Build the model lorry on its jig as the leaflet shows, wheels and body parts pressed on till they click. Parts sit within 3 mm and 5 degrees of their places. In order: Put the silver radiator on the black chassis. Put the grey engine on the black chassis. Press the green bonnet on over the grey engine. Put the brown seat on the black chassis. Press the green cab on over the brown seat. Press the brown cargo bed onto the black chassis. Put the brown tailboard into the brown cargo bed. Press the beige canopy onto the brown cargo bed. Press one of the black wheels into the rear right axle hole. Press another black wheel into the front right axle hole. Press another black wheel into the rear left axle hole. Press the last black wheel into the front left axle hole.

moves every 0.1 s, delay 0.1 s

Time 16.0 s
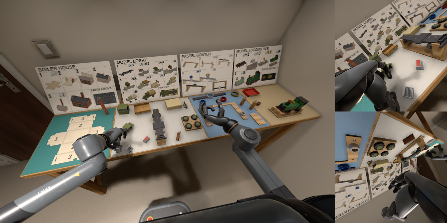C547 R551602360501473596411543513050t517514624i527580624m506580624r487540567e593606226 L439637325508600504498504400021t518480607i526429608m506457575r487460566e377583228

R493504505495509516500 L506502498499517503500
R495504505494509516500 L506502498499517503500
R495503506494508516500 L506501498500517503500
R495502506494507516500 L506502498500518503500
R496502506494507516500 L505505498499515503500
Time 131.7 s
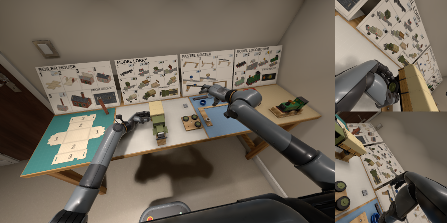C547 R555608380494585553434457562086t517496624i528598625m506598624r487541566e613586260 L469636367598508519521465409032t517479623i526430624m506431624r486458557e424618245

L514500503
L515500503
R504502501 L515500502500501500500t503471492i499513497m500512496
L514500502
L510500501
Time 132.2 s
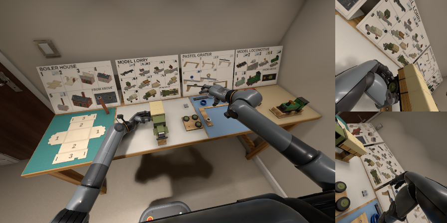C547 R556608380494585553434457562086t517496624i528598625m506598624r487541566e614585261 L471636368598508519521465409032t516480623i526431624m506432624r486458557e425618246

L505500500
L502500499
L499500499
R499500500 L496500499
R498499500 L495500498
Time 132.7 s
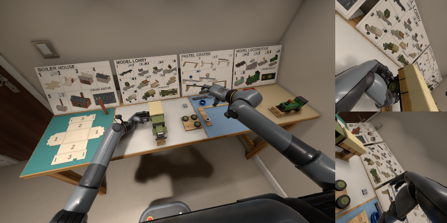C547 R555609380493585553434456562086t517496624i528598625m506598624r487541566e613585260 L469636367598508519520465409032t516479623i526430624m506432624r486458557e423618245

R498499501 L495500498
R498500501 L496500499
R498500500
L496500499500499500500
hold
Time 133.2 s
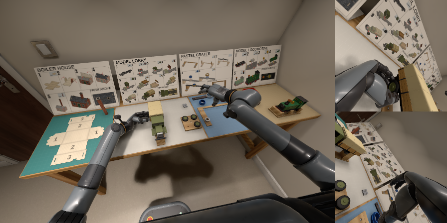C547 R554609380493585553434456562086t517496624i528598625m506598624r487541566e612586260 L468636366598508519521465409032t516479623i526430624m506431624r486458557e422618244

hold
L497500500t502479494i499511497m500510496
L499500500t501493499i500504499m500504499
R500499499 L499500500t500501500i500499500m500499500
L497500500500501500500t500501500i500499500m500499500
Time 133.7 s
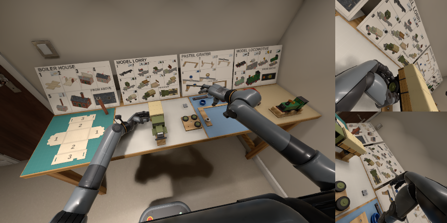C547 R554609380493585553434456562086t517496624i528598625m506598624r487541566e612586260 L468636367598508520521465409033t517480624i526429624m506431625r486458557e423618244

R501500499 L489496498t500501500i500498500m500498500
R501500499 L482489496501501501500t500501500i500498500m500498500
L483476496502503505500t500505500i501494500m500494500r500501502
L488463497504506510500t500509500i501490500m500489500r500501505
L495456500506508513500t500507500i501492500r500502506
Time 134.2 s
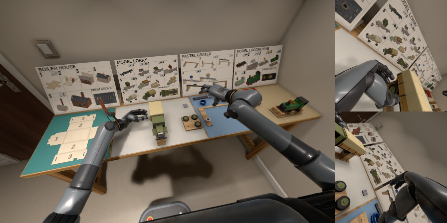C547 R555608380493585553434456562086t517496624i528598625m506598624r487541566e612585260 L462628365598513516520468407042t516483624i526424625m506426625r487458558e419617244

L500453501506508514500r500501506
L503452501506508515500r500501505
L504454501506509515500
L507456501506509515500
L511461501506509515500r500500501
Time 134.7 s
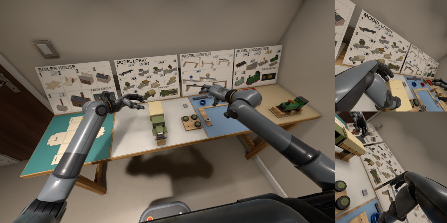C547 R555608380493585553434456562086t517496624i528598625m506598624r487541566e612585260 L462604365592540504512483402055t516489624i527418625m506418625r487460566e408610252

L518468501506509515500
L525475502507508516500
L532483502507508515500
R500500500 L538490502506508515500
L543495503506508515500
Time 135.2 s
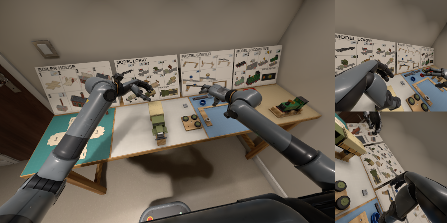C547 R555608380493585553434457562086t517496624i528598625m506598624r487541566e612585260 L475591366576565497498497400055t516489624i527418625m506418625r487460567e405600267

L546497503506508515500
L546500503506509515500
L544504502506509515500
L540510502507508515500
L536515502507508515500
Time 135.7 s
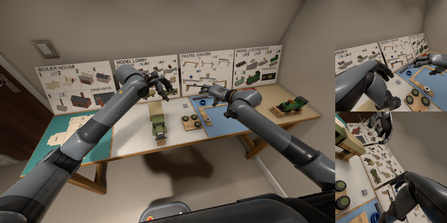C547 R555609380493585553434457562086t517496624i528598625m506598624r487541566e612586260 L499592368553585494482505402055t516489624i527418625m506418625r487460567e414592282

L531523501506508515500
L527530500506508515500
L523535501507508515500
L521539501507508515500
L520540500507508515500
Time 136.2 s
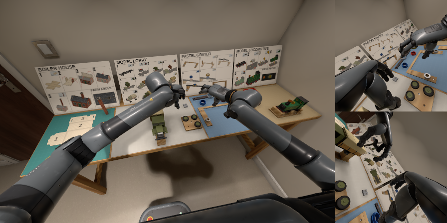C547 R555609380493585553434457562086t517496624i528598625m506598624r487541566e612586260 L513608369525597499464508407055t516489624i527418625m506418625r487460567e424588290

L520541500506508515500e519497505
R501500500 L521541500506508515500e522496506
L520540500506508514500
L515536500505506511500
L509529500504504507500
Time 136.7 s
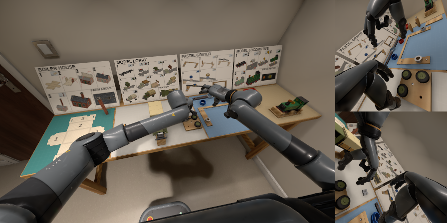C547 R555609380493585553434457562086t517496624i528598625m506598624r487541566e612585260 L523630369498600508448505415055t516489624i527418625m506418625r487460567e436587293

R498499500 L503516500
hold
hold
L500500500500500500500
hold
